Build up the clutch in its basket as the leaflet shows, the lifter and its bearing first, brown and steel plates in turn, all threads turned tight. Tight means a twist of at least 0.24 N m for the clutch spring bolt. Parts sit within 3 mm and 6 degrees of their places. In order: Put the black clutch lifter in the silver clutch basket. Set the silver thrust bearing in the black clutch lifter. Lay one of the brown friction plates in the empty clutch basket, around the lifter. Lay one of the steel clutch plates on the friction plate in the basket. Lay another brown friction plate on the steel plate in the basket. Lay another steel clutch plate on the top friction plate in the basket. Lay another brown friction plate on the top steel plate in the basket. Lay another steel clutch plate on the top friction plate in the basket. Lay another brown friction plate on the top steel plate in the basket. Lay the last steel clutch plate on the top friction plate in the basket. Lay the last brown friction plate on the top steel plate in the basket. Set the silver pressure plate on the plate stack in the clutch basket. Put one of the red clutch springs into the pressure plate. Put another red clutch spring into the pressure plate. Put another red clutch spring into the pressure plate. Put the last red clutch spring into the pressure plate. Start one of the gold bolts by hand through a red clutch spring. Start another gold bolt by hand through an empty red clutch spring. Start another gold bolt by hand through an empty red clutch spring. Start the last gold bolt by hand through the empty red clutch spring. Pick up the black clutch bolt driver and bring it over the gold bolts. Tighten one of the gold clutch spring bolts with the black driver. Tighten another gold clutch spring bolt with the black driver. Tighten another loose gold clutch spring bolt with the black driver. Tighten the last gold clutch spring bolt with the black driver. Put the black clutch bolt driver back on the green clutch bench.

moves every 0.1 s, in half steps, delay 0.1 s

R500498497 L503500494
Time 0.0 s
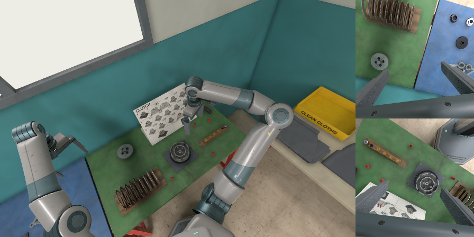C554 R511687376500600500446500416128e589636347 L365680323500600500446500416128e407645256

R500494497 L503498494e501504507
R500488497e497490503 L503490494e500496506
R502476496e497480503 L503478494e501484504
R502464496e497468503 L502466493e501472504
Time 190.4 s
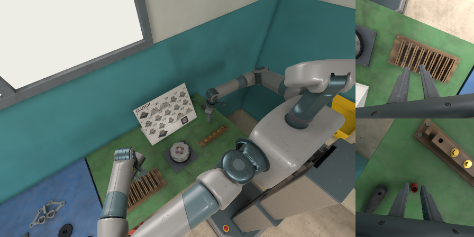C554 R545762438500600500456500410028e625682463 L437721318500600500456500410025e451642235

hold
hold
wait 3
R495468489500498500500e486480505
R484440474500494500500
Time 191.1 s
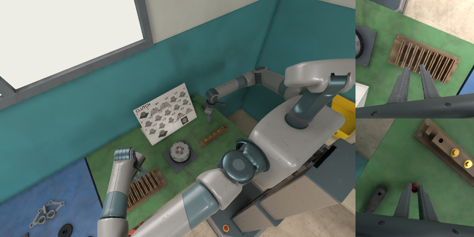C554 R545762438500600500456500410016e625682462 L437721318500600500456500410025e451642235

R462418445500488500500
R442416415500482500500
R428416392500478500500
R422418382500474500500
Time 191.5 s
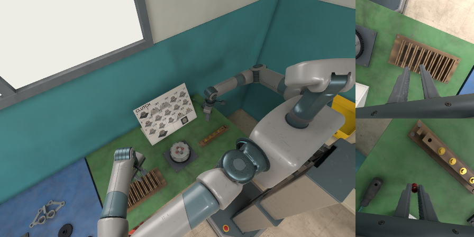C554 R540752431500600500460500408016e618677463 L437721318500600500456500410025e451642235

R419422379500474500500e368468465
R419430379500474500500
R418440377500474500500
R418452374499476501500
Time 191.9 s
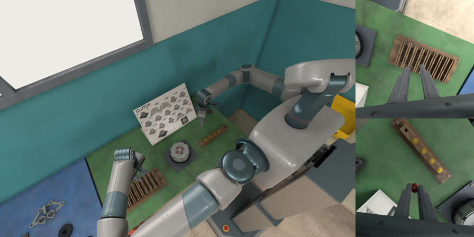C554 R526740413501600500474500404016e597673458 L436721318500600500456500410025e451642235

R415466371499476501500
R414480370499476501500
R411494367500474500500
R411504367500474500500
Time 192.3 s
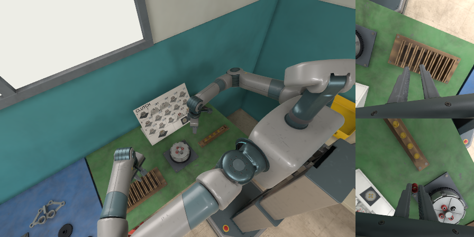C554 R512734393501600500487500401016e577670447 L437721318500600500456500410025e451642235

R409510366500474503500
R414514370500476503500e403498385
R434524397500482503500
R457530431500488503500
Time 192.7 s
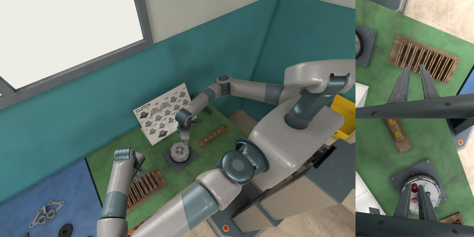C554 R497735372501600500501500400016e558671430 L436721318500600500456500410025e451642235

R478526465
hold
R500506497499498501500
hold
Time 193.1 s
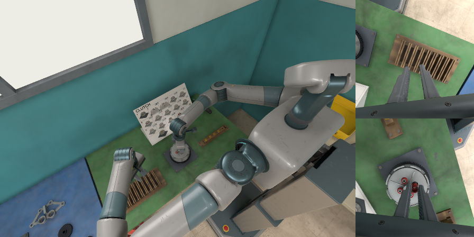C554 R491739363501600500506500400016e553672422 L437721318500600500456500410025e451642235

hold
hold
hold
R503500500
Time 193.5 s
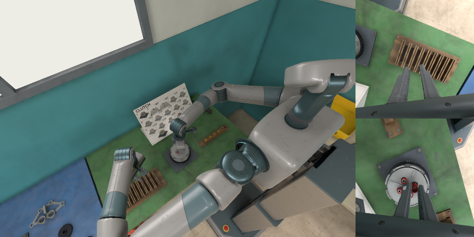C554 R491740363500600500507500400016e553672422 L437721318500600500456500410025e451642235

R503502500
R503504500
R503504500
R504504499
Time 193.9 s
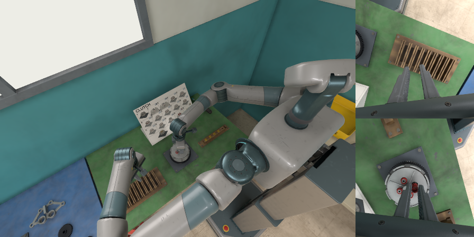C554 R491740363500600500507500400016e553672422 L437721318500600500456500410025e451642235

R504504499
R503506500
R503506500
R503506500
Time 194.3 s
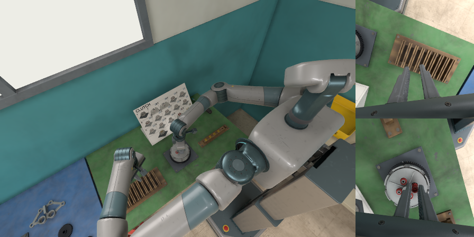C554 R491741363500600500507500400016e553673421 L437721318500600500456500410025e451642235

R503504500
R503504500
R503504500
R501506499
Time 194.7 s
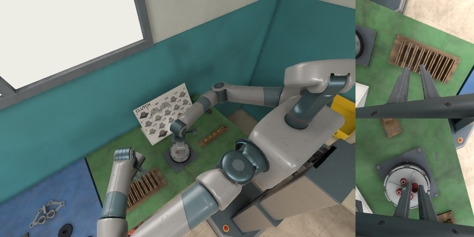C554 R491742363500600500507500400016e553674421 L437721318500600500456500410025e451642235

hold
hold
R504500499
hold
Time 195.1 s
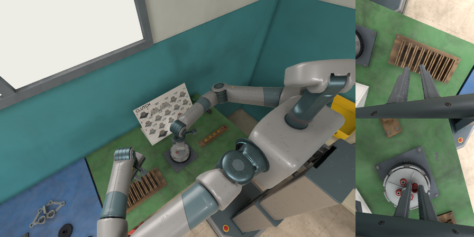C554 R490743363501600500507500400016e553674421 L437721318500600500456500410025e451642235

hold
hold
R503498500500500500510
R503498500500500500509
hold
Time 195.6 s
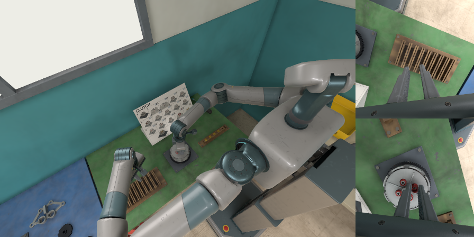C554 R491744363500600500507500400021e553674421 L437721318500600500456500410025e451642235

hold
hold
hold
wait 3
R508478503500488500500
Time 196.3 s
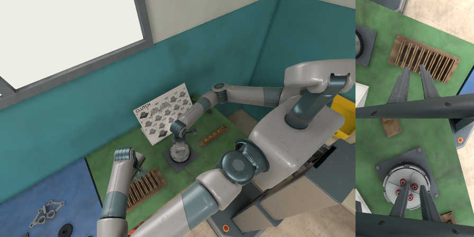C554 R491744363501600500507500400025e553674421 L437721318500600500456500410025e451642235

R518460510500468500500
R535464525501432501500
R551484537500396500497
R564504544500370500500
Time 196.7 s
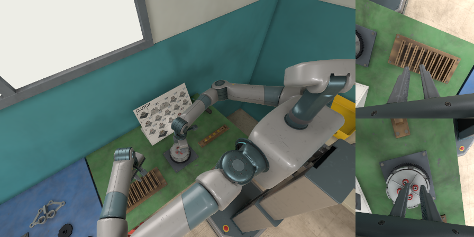C554 R493739365500600500528500404025e554671424 L436721318500600500456500410025e451642235

R569514550500358500500e540474564
R572518550500354500500e543472564
R572518550500354500500e545470562
R571518549499354499500
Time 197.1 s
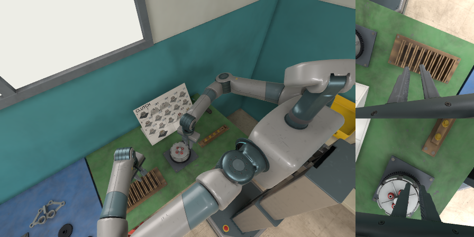C554 R504741373500600500587500450022e561667434 L437721318500600500456500410025e451642235

R571518549499354499500
R572518550499352499500
R572518550500352500497
R572518550500352500500
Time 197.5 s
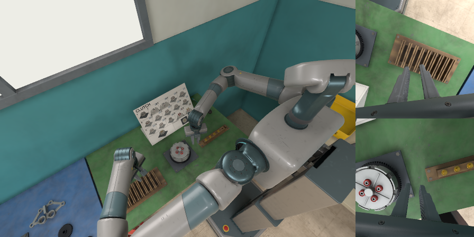C554 R515745381500600500596500528022e569663443 L437721318500600500456500410025e451642235

R572518550500352500500
R572518550500352500500e548464543
R571520549500356500500e547460541
R561530542500376500500
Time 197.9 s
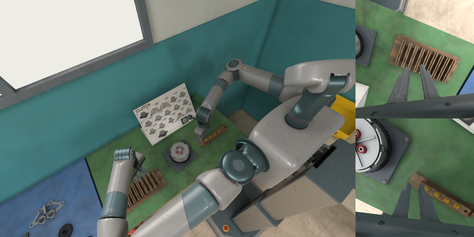C554 R526748389500600500546500589019e577658451 L437721318500600500456500410025e451642235

R550538533500402500500
R532532519499438499500
hold
R507506504500488500500
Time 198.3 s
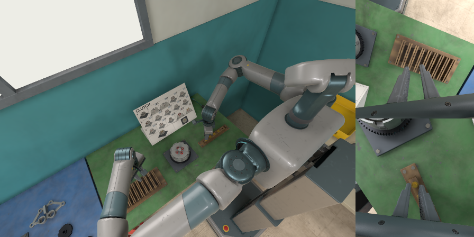C554 R533753394500600500495500600019e583655455 L437721318500600500456500410025e451642235

hold
hold
hold
R503512497
R502526496
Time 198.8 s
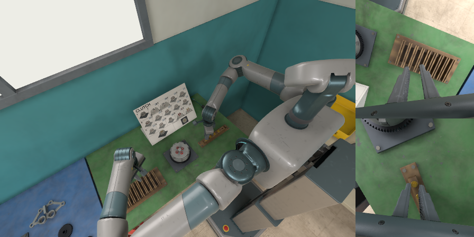C554 R534754394500600500492500600019e583655456 L437721318500600500456500410025e451642235

R502538496
R500536497
R501524499
hold
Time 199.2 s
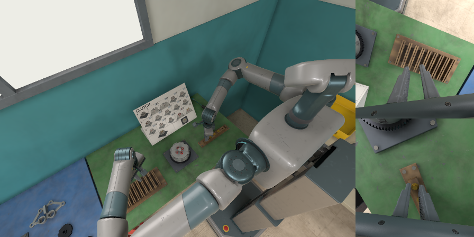C554 R533758393500600500493500600019e583659455 L437721318500600500456500410025e451642235

hold
R503500500500500500481
hold
hold
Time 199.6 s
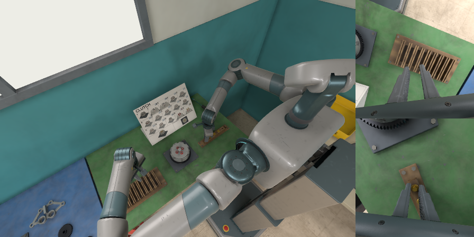C554 R533760393500600500493500600009e583660454 L437721318500600500456500410025e451642235

hold
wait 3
R500468497
R495438494500498500500
R471414481500490500500
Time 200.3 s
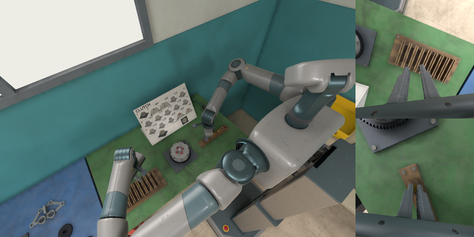C554 R533760393500600500493500600009e583660454 L437721318500600500456500410025e451642235

R443408466500482500500
R415410448500474500500
R397414437500470500500
R388426430500468500500
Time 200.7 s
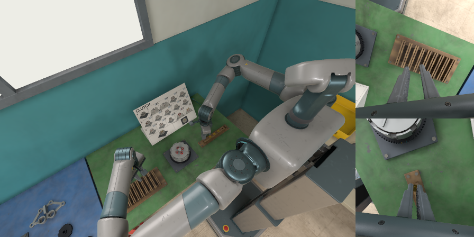C554 R526746390500600500485500599009e576650452 L437721318500600500456500410025e451642235

R382440427500468500500
R378460425500468503500
R372480422500466503500
R371500421500466503500
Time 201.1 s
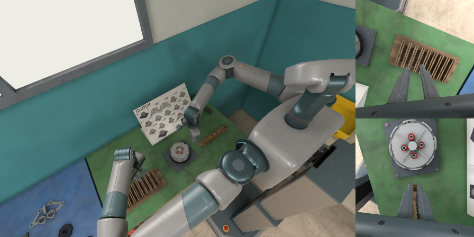C554 R507736379501600500468501595009e561645439 L436721318500600500456500410025e451642235

R375516422500468503500e416526381
R401528439500476503500
R435536460500484503500
R469530482
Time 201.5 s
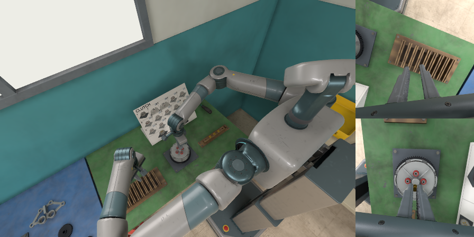C554 R487737367501600500452501588009e548648422 L436721318500600500456500410025e451642235

hold
hold
R503500500
hold
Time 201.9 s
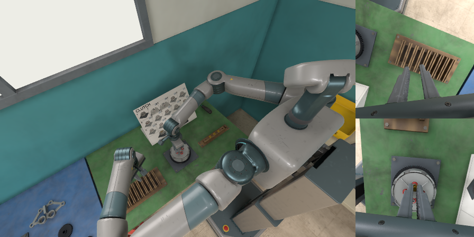C554 R482741365500600500449500586009e545651418 L437721318500600500456500410025e451642235

hold
hold
R506500500
R506502500
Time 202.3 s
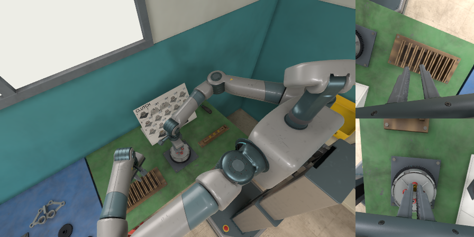C554 R482741365500600500449500586009e545651418 L436721318500600500456500410025e451642235

R506504500
R504506499
hold
R504506499
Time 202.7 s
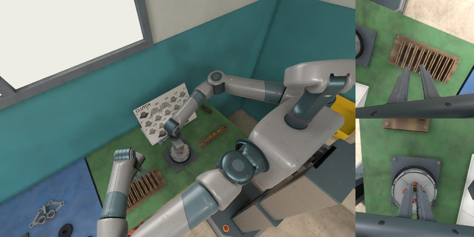C554 R483742365500600500449500586009e546652418 L437721318500600500456500410025e451642235

R504510499
R504510502
hold
hold
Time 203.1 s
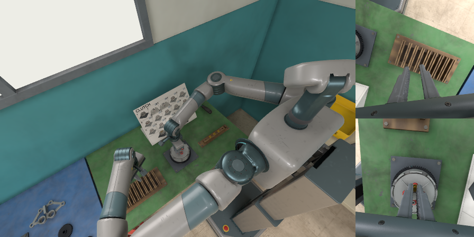C554 R483743365500600500449500586009e546653418 L436721318500600500456500410025e451642235

R504498499
hold
hold
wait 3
R506498500500544500500
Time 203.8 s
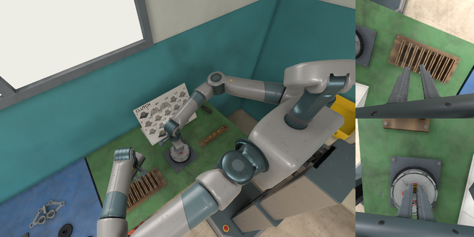C554 R482744365500600500449500586009e546653418 L436721318500600500456500410025e451642235

R506498500500590500500
R504498499500630500500e499508496
R504498499501644499500
R506498497501650499500
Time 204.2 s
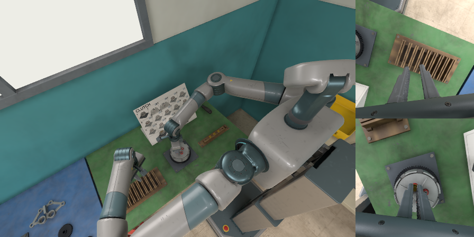C554 R482744365500600500492500600009e546654418 L436721318500600500456500410025e451642235

R506498497500650500500e497510494
R506498497500650500500
R503498497500650500500
R503498497499650499500e497508494
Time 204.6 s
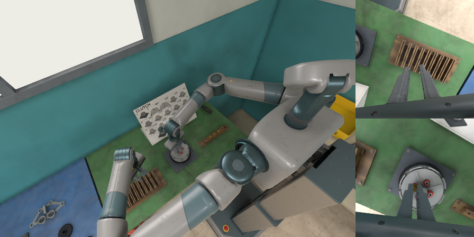C554 R482744365500600500567500574009e546654418 L436721318500600500456500410025e451642235

R503498497499650499500
R503498497500650500500
R503498497500650500500
R503498497500650500500
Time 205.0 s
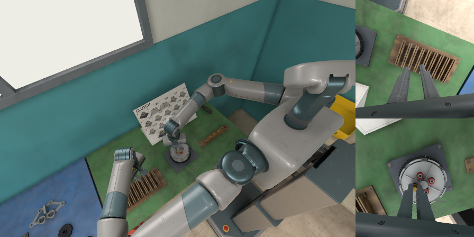C554 R482744365500600500600500501009e546656418 L437721318500600500456500410025e451643235

R501498499500650500500e500514494
R501498499500650500500
R501498499500650500500
R501498499500650500500e502514496
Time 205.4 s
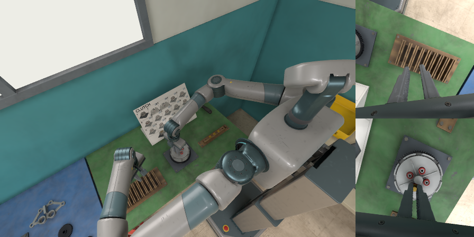C554 R482744365500600500569500427009e546658418 L437721318500600500456500410025e451642235

R501498499500650500500
R501498499500650500500
R503498500500650500500e503518497
R503498500500650500500
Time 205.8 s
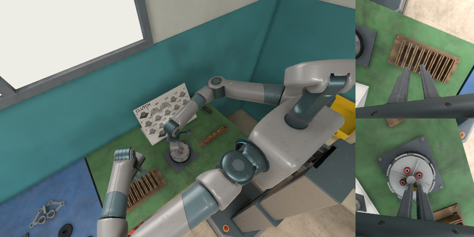C554 R482744365501600500494500400009e547660418 L437721318500600500456500410025e451642235

R503498500500650500500
R503498500500650500500e503518497
R503498500500650500500
R503498500500650500500
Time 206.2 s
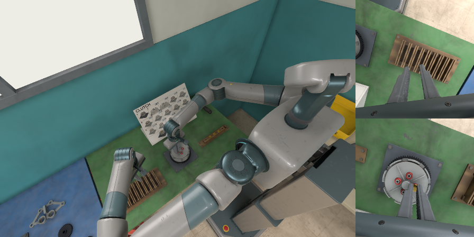C554 R482744365501600500423500437009e548663418 L437721318500600500456500410025e451642235

R504498502500650500500e503520497
R504498502500650500500
R504498502500642500500
R504498502500604500500
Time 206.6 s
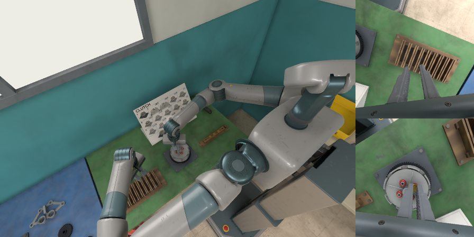C554 R482744365500600499401500513009e549666418 L436721318500600500456500410025e451642235

R504498502500560500500
hold
hold
hold
